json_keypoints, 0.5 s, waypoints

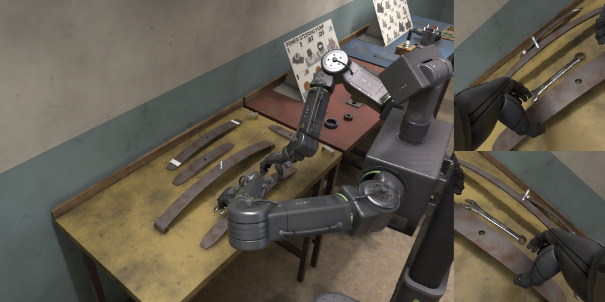R 450 -50 61, 2 11 -99, 99 -16 0, 54, tips 13 6 105, 18 72 106, 3 73 105, -10 73 102, -23 75 92. L 482 147 61, -2 -11 -99, -99 16 0, 54, tips 13 -6 105, 18 -72 106, 3 -73 105, -10 -73 102, -23 -75 92. Base. Camera 8 985 1038, 41 -68 -61, -85 -52 1
{"right": {"points": [448.5, -62.4, 180.4, 413.7, -43.9, 61.1, 487.0, -55.4, 61.0], "thumb": [12.6, 5.8, 104.6], "index": [17.6, 72.4, 105.7], "middle": [3.4, 72.8, 105.3], "ring": [-10.4, 73.2, 102.2], "little": [-22.8, 74.6, 91.5]}, "left": {"points": [484.2, 160.7, 180.5, 445.5, 153.2, 61.2, 518.8, 141.6, 61.2], "thumb": [12.6, -5.8, 104.6], "index": [17.6, -72.5, 105.6], "middle": [3.4, -72.6, 105.3], "ring": [-10.4, -72.9, 102.2], "little": [-22.7, -74.6, 91.5]}, "base": [0.0, 0.0, 0.000]}

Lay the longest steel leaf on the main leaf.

{"right": {"points": [448.5, -63.1, 157.9, 420.4, -45.9, 38.5, 481.0, -55.4, 38.6], "thumb": [12.7, 12.8, 104.6], "index": [17.6, 66.7, 105.7], "middle": [3.4, 64.5, 105.3], "ring": [-10.4, 64.8, 102.2], "little": [-22.7, 65.4, 91.7]}, "left": {"points": [484.4, 160.1, 157.9, 452.5, 151.4, 38.7, 512.1, 141.9, 38.7], "thumb": [12.7, -13.3, 104.6], "index": [17.6, -66.3, 105.6], "middle": [3.4, -64.2, 105.4], "ring": [-10.4, -64.5, 102.2], "little": [-23.1, -65.4, 91.7]}, "base": [-0.2, -0.4, 0.000]}
